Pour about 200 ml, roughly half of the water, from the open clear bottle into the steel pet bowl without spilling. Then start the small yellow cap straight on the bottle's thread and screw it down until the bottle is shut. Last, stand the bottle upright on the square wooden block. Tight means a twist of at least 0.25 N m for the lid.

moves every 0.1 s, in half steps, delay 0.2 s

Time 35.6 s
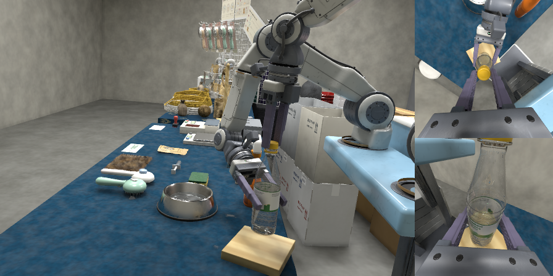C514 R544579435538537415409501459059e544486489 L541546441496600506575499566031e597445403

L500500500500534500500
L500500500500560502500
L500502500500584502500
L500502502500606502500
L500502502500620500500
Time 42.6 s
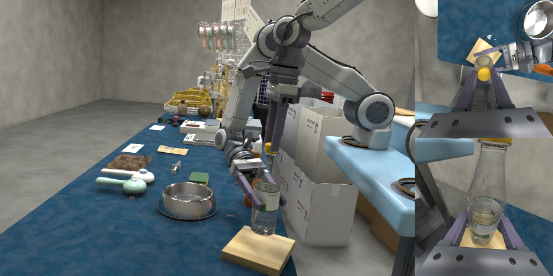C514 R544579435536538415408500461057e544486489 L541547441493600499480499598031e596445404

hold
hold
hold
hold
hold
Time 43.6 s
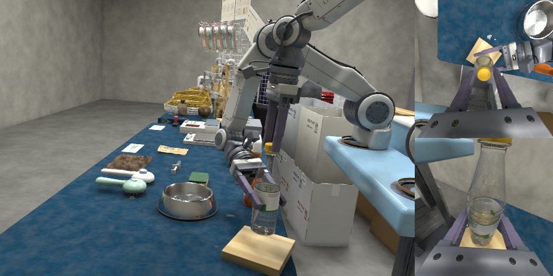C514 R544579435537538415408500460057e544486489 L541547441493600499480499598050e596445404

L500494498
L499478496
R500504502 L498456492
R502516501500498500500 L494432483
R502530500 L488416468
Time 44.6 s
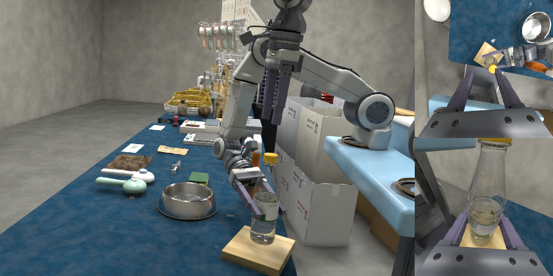C514 R545586435538537416409500459057e541491489 L537528431493600500481499598050e603444398

R500512500 L465478412
L472488431
L479494450
L487498472
L495498487
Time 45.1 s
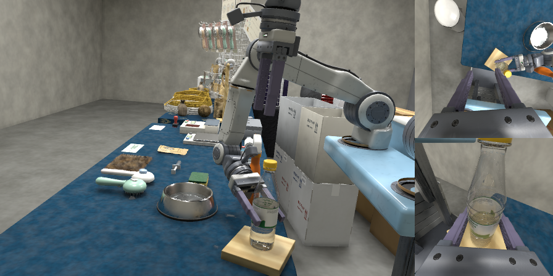C514 R545589435538538416409500459057e540495489 L529522412493600500481499598050e604444397

hold
hold
hold
hold
hold
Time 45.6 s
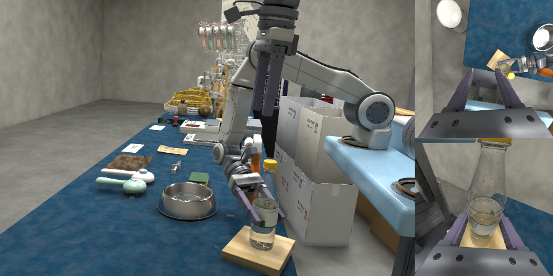C514 R545589435538538416409500459057e540495488 L528522410493600499481499598050e603444397

hold
hold
hold
hold
hold
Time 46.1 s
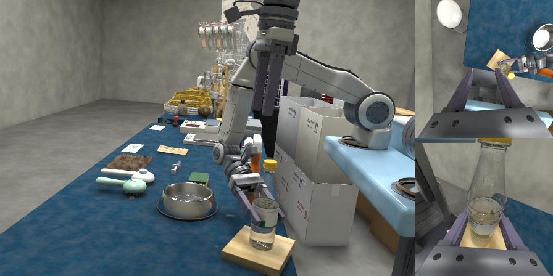C514 R545589435538538416409500459057e540495488 L528522410493600499481499598050e603444397

R500504500500500500523
hold
L500500500
hold
R498496507
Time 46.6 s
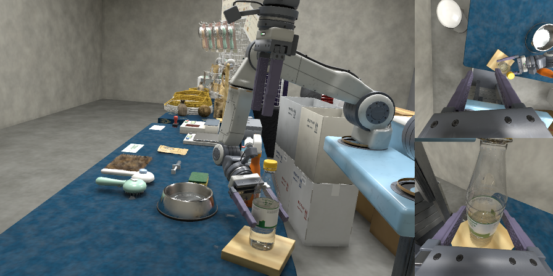C514 R545590435538538416409500459080e540495488 L528522410493600499481499598050e603444397

R492490518
R484482535
R476472552
R471462563
R468450570
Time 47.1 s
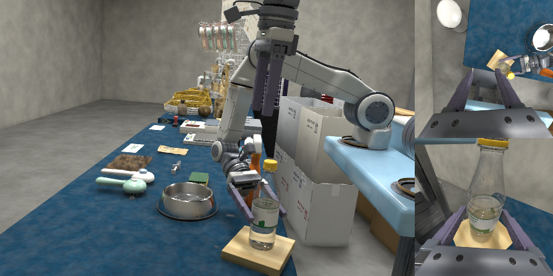C514 R543588438538538416409500459080e540494491 L528522410493600499481499598050e603444397

R468444570
R471444563
R476450552
R483458539
R490470525
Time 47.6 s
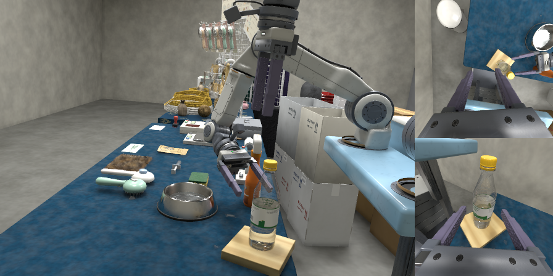C514 R537578451538538416409500459080e544488500 L528522410493600499481499598050e603444397

R495484514
hold
hold
hold
R500500500
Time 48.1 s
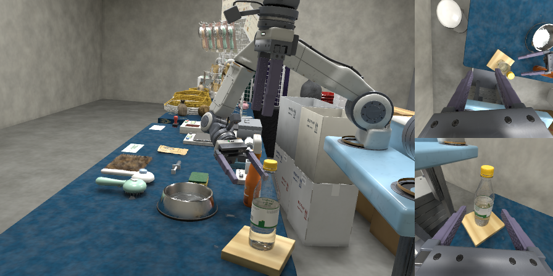C514 R535573457538538416409500459080e546485503 L528522410493600499481499598050e603444397

hold
hold
hold
hold
hold
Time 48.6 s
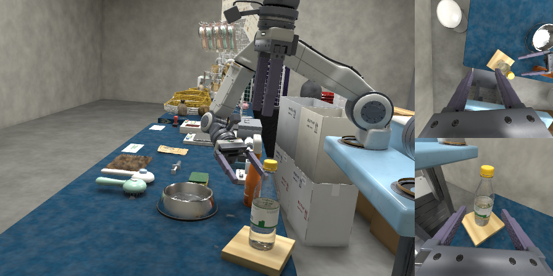C514 R535573457538538416409500459080e546485503 L528522410493600499481499598050e603444397

hold
hold
hold
hold
hold
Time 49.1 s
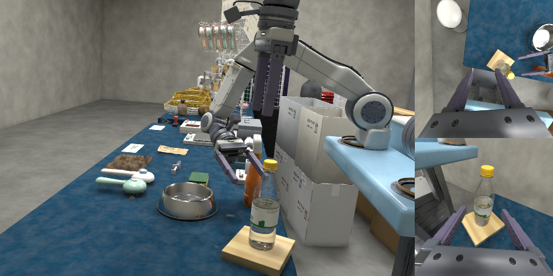C514 R535573457538538416409500459080e546485503 L528522410493600499481499598050e603444397

hold
hold
hold
hold
hold
